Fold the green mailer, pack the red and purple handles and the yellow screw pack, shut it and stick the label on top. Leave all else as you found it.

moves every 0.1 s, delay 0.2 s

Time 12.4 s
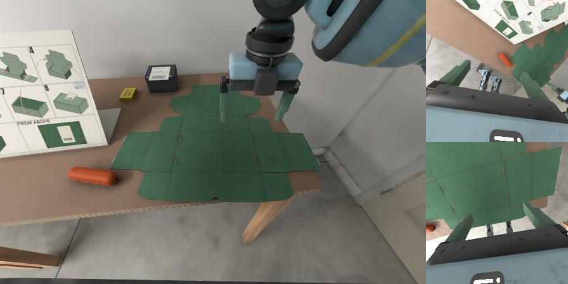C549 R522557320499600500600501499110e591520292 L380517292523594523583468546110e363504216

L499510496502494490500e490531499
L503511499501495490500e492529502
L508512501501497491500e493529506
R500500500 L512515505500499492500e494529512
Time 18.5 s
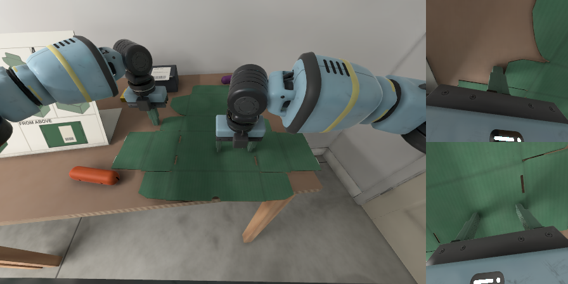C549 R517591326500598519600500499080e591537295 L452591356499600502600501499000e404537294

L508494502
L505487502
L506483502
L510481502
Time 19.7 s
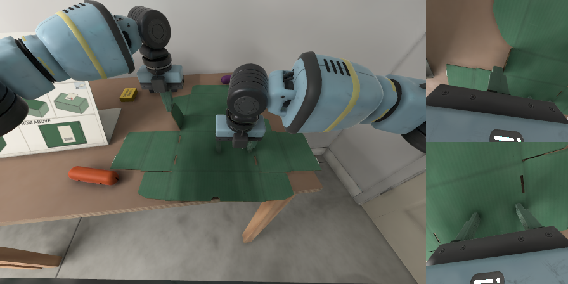C549 R516591326500598519600500499080e590536295 L468576355500600502600500499000e415529297

L529517501
L524522501e520507505
L519524501
L512522502
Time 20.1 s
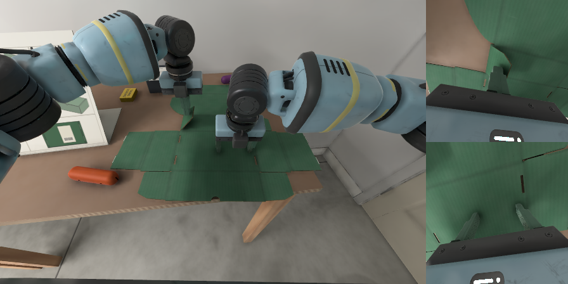C549 R516591326500598519600500499080e590536295 L481581355500600502600500499000e425532300

L507518501
L503510502
L501503502499500500500
L498496502
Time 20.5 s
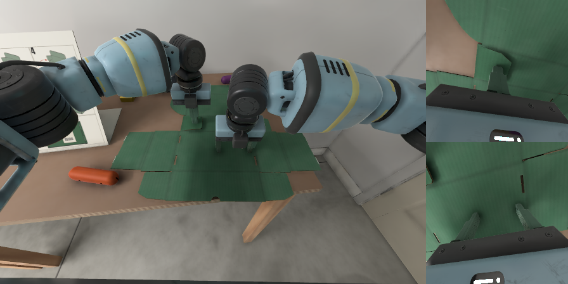C549 R516591326500598519600500499080e591536295 L486589355500600502600500499000e430535301

L493487502
L481477502
L470473502
L459479499e464486492
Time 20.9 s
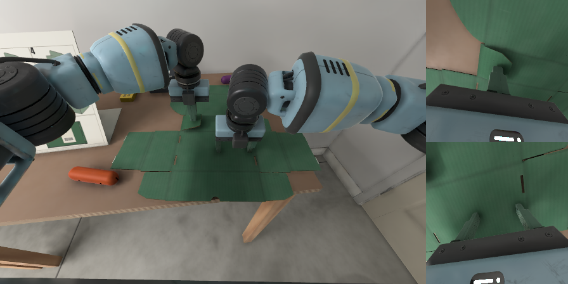C549 R516591326500598519600500499080e590536295 L484585355500600501600500499000e429534300

L454489493
L463498476
L476501460
L483505451e455499480
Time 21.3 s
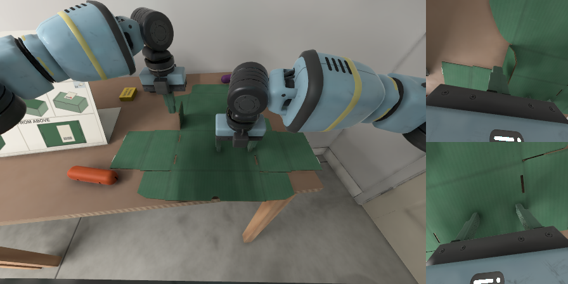C549 R516590326500598519600500499080e591536295 L467576352500600502600500499000e415529297

L484505450
L484505449
L485507449
L487510450e470503478
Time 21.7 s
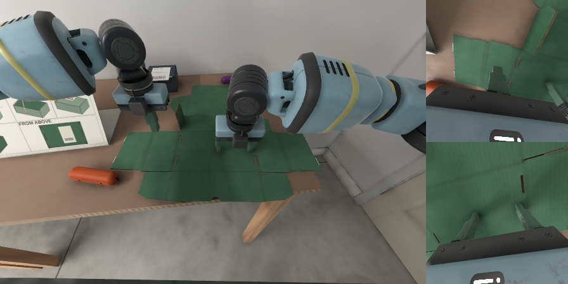C549 R516591326500598519600500499080e591537295 L459578331500600502600500499000e396529289

L490513450e473503479
L492514454e479504482
L493514459
L495515472
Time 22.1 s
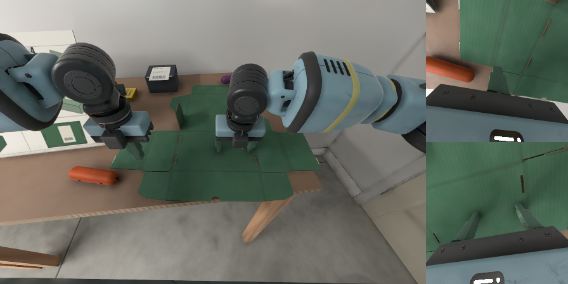C549 R516591326500598519600500499080e591536295 L453582309500600502600500499000e383531279

L497517484
L499517494
L500515499
L500510501
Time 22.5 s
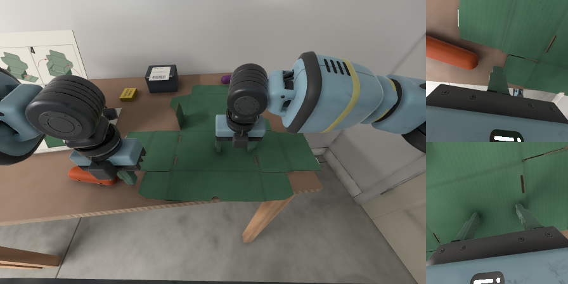C549 R516591326500598519600500499080e591536295 L451589298500600502600500499000e377533274

hold
hold
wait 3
L500502504
hold
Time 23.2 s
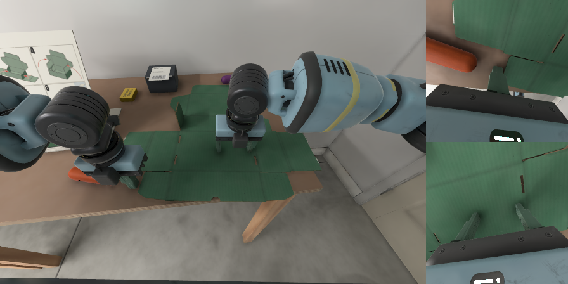C549 R516591326500598519600500499080e591536295 L451592297500600501600500499000e377535274

hold
hold
L505502503
L509501502
L508497502
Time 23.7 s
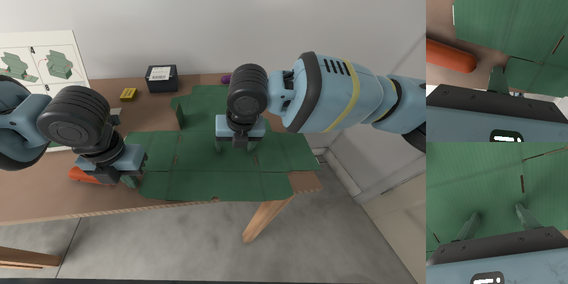C549 R516591326500598519600500499080e591536295 L451592298500600501600500499000e377535275

L504492502
L505488502
L506485502
Re499508501 L509481502e505488503
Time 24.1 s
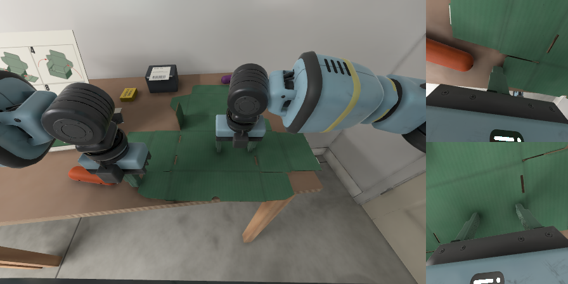C549 R517591326500598519600500499080e591536295 L453590298499600501600501499000e379535276

L513479502e508487506
L518480502e512487509
L522482502
L526489502
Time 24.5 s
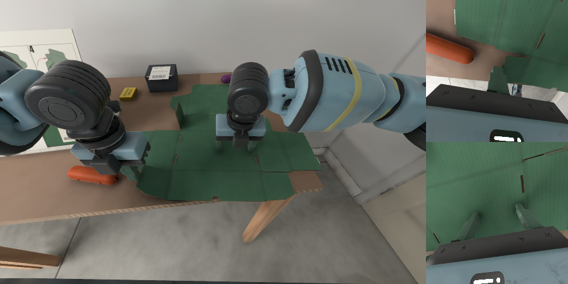C549 R517591326500598519600500499080e591536295 L456582298499600501600501499000e381530278

L531495502
L533503502
L533506502
L531511501500500499500
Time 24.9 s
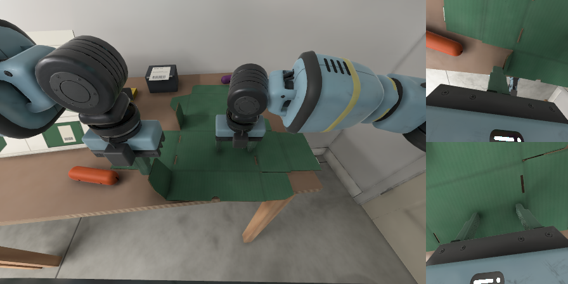C549 R516591326500598519600500499080e591536295 L466576298499600501600501499000e390526284

L529516501e526502514
L525521501
L519524502
L512522502
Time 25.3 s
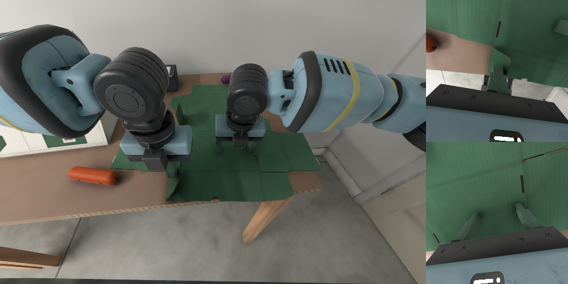C549 R516591326500598519600500499080e590536295 L479580298500600501600500499000e401526291

L507517502
L503509501
hold
L500494501
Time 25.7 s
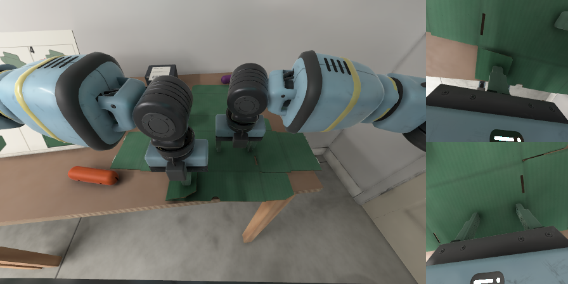C549 R516591326500598519600500499080e591536295 L485589298500600501600500499000e407530294

L499485502
L498476502
R501517500 L498471503499501500500
R501510500498500500500 L498472508500501501500
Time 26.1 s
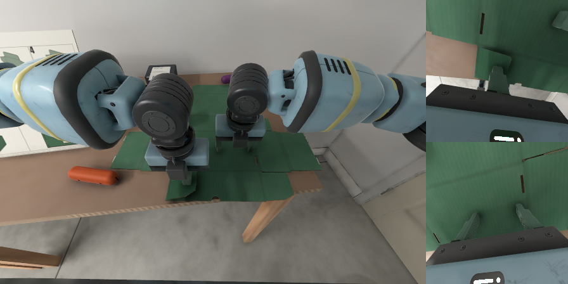C549 R516591326500598519600500499080e591536295 L485586297500600502600500499000e407529294

R502502499497500500460 L500478514501501501500e502486498
R512489496496500500460 L502490523503500500500e503490499
R524477492495500500460 L502501529505500500540e505497501
R533476485495500500460 L504507532506500500540e506503503
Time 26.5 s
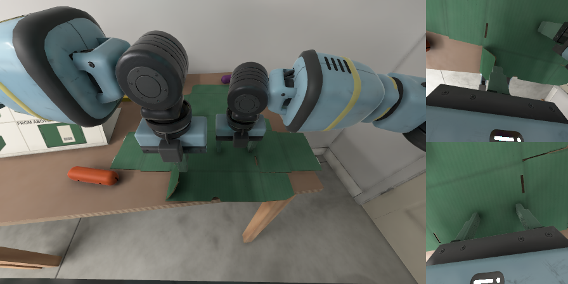C549 R517591325500599517600500499079e591536295 L485574300500600502600500498000e407523293

R538483477495500500460 L505509532506500500540e507505504
R541490471494500500466 L507510532506500500540
R541494469494500500500 L507511530506500500540
R540499468494500500500 L506510525506500500527
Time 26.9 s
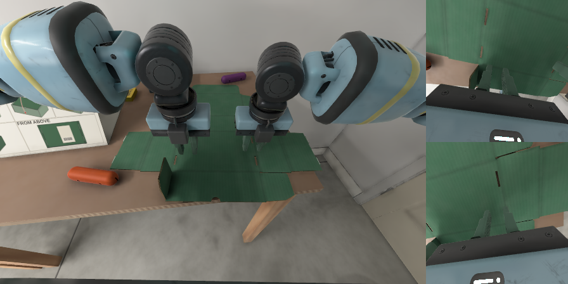C549 R529583319500600510600500499020e602532289 L486576313500600509600500498029e410524294

R538502468494500500500 L505508519505500500500
R531510472 L503510510
R523518479 L501514504
R514520487 L500517500
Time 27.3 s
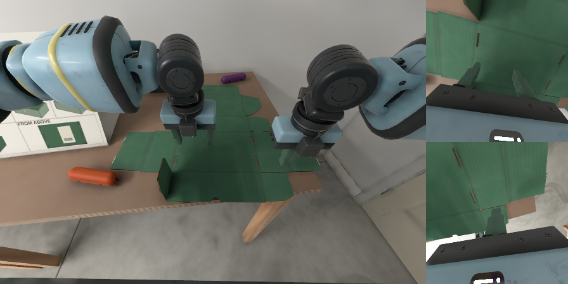C549 R547582305499600502600501499000e619534278 L489580324500598517600501498070e413526295

R507518493 L499518499
R502516497 L499518500
R500514499e500503500 L500518500
R500509500 L500517500e501506501
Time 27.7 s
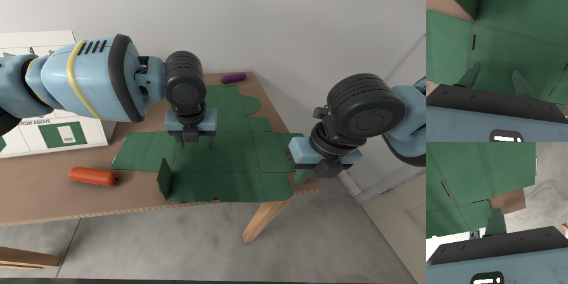C549 R554589299499600500600501499000e626538271 L489587325500598518600501498070e414530296

L500515500
L500516500
hold
hold
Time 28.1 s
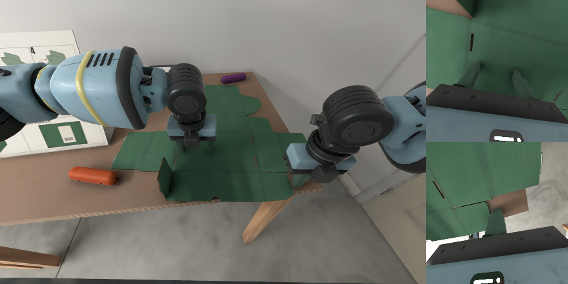C549 R554592299500600501600500499000e626539272 L489591326500598519600501498070e414532297

R496502501
R493502501
R492498501
R495493502
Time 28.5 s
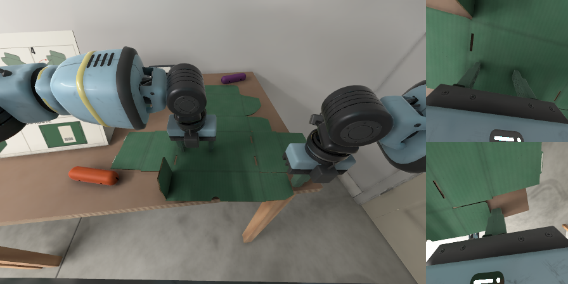C549 R553592299500600501600500498000e626539272 L489591326500598519600501498070e414532297

R496487502
R495484502
R491481502
R487479502
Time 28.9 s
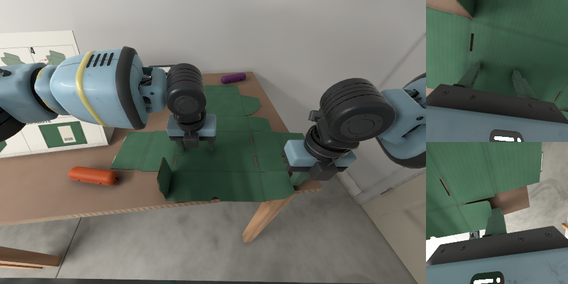C549 R552589299500600500600500498000e624537274 L489591326500598519600501498070e414532297

R482479503
R478482503
R473488503
R469494503e476490517
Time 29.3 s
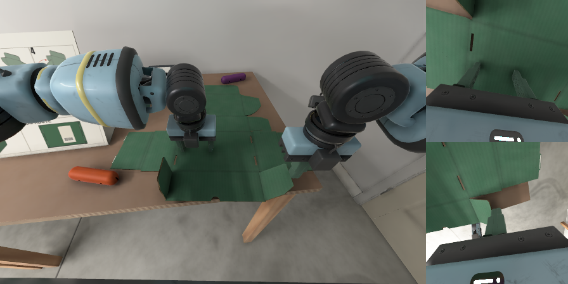C549 R547580299501600500600499498000e621533277 L489591326500598519600501498070e414532297

R467501503e474495519
R468505502e472499519
R469511502e473502517
R471516502
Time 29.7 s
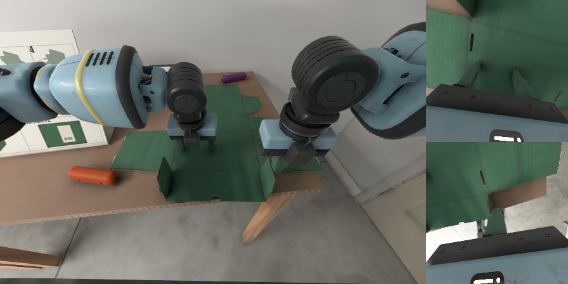C549 R534577299500600500600500499000e611529284 L489590325500598519600501498070e414531297

R476521502
R481523502
R487522502
R493517502
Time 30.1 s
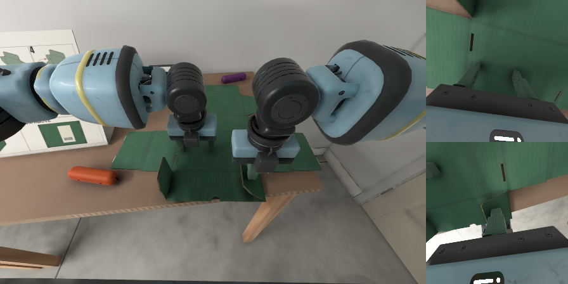C549 R523584299500600500600500499000e600531291 L489590325500598519600501498070e414531297

R497509502
R500502501
R502496501
R506488501
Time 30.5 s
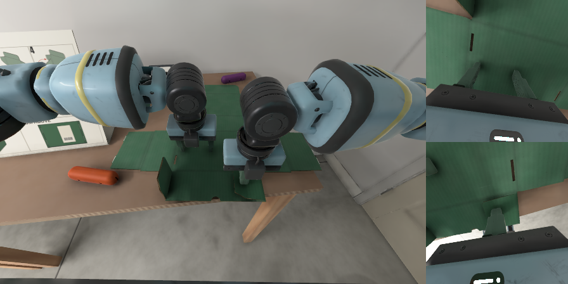C549 R520589299500600500600500499000e597535293 L489590326500598519600501498070e414531297

R516478502
R526473501
R538479500e533489480
R542488497e537494475
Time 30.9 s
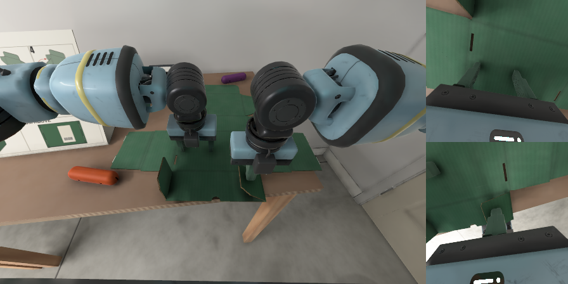C549 R525583299499600501600501499000e600533291 L489590325500598519600501498070e414531297

R532501481e531501479
R515511466e518504487
R499515463
R489515470
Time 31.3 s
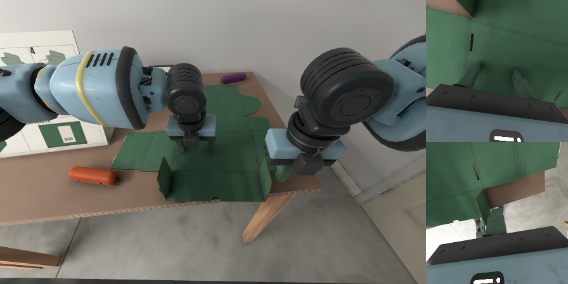C549 R539580293499600501600501499000e614531282 L489591326500598519600501498070e414532297

R484512484
R485507497
R490499508
R496491515
